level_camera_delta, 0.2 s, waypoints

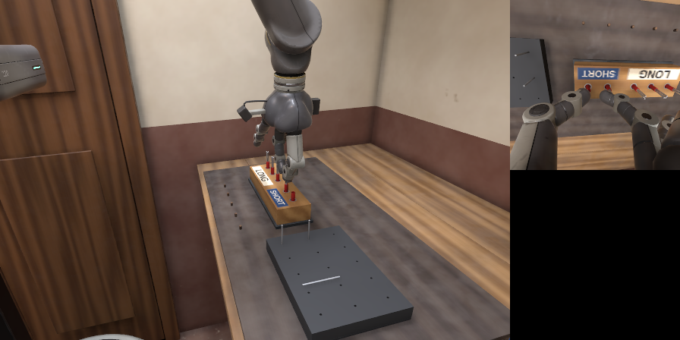R 58 260 607, -2 99 12, -25 -12 96, 13, tips 0 -19 176, 30 123 157, 0 17 178, -30 120 161. Camera 397, -1 40 92, 100 3 0

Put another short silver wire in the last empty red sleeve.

R493506452500500500500i500501500m500500500r500504496
